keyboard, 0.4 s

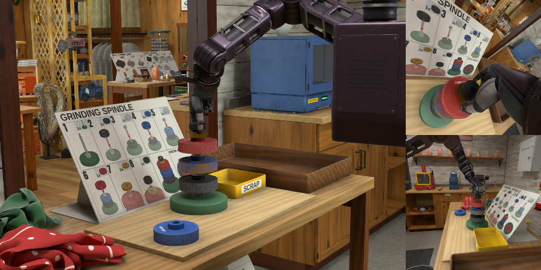R -17 240 1523, 0 100 -1, -22 1 98, 36, tips 13 6 104, 13 73 105, 5 37 62, -8 33 56, -18 33 50. Base. Camera 1325, 0 17 99, 100 2 0

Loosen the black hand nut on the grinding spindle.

> e34 x13 thumb 0 8 0 index 0 -9 0
